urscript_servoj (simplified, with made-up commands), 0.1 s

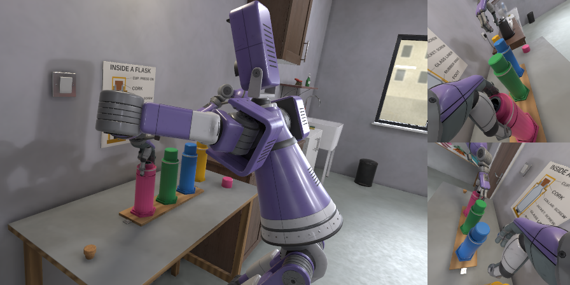R joints 91 73 -48 114 103 -75 -18, 446 -240 295, 0 0 -100, 54 84 0, 47, tips 15 16 124, 24 78 125, 6 78 125, -10 41 66. L joints 133 61 -118 120 101 -39 -15, 439 139 190, 0 0 -100, -41 91 0, 65, tips 15 -7 125, 24 -87 125, 6 -87 125, -10 -42 57. Torso joints 435. Base. Camera -244 869 571, 47 -85 -24, -85 -51 13
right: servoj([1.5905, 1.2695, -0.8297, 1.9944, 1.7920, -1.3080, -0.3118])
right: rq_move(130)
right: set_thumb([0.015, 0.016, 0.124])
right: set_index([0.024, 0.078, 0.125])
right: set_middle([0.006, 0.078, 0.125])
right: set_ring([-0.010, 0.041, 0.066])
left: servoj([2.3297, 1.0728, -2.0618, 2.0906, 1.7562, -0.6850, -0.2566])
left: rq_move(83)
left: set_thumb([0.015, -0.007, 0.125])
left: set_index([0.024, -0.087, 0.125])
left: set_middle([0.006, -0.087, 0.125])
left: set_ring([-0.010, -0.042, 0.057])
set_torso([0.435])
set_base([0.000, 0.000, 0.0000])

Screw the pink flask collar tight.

right: servoj([1.5838, 1.2695, -0.8328, 1.9934, 1.7900, -1.3028, -0.3150])
right: rq_move(131)
right: set_thumb([0.016, 0.015, 0.124])
right: set_middle([0.007, 0.077, 0.125])
left: servoj([2.1111, 1.0264, -1.8151, 1.9218, 2.0311, -0.9194, -0.8305])
left: rq_move(122)
left: set_thumb([0.017, -0.034, 0.122])
left: set_index([0.022, -0.073, 0.124])
left: set_middle([0.006, -0.075, 0.123])
set_torso([0.437])
